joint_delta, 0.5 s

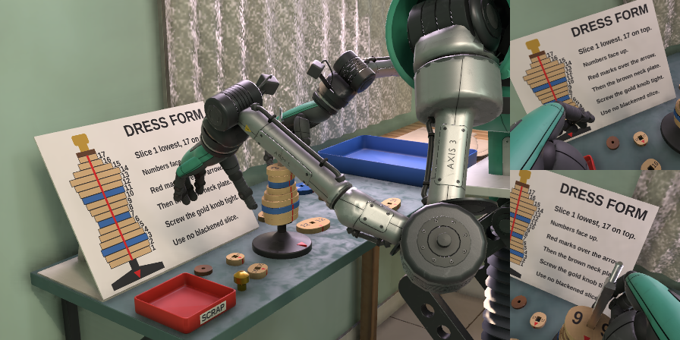R joints 73 26 -87 119 31 -75 103, 410 95 171, -1 39 -92, 100 1 -1, 26, tips 16 18 124, 15 74 125, 7 45 63, -10 43 56, -22 41 51. L joints -15 28 32 132 59 -82 11, 372 312 172, 0 -39 -92, -100 -1 0, 96, tips 15 12 123, 21 -106 124, 4 -106 125, -13 -107 122, -28 -104 102. Torso joints 280. Camera -295 1054 496, 60 -75 -27, -78 -62 -2

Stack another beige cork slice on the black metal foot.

R501509504509503497498505t500497500i500503500m500500500r499500500l500500500 L500500500501500500500500
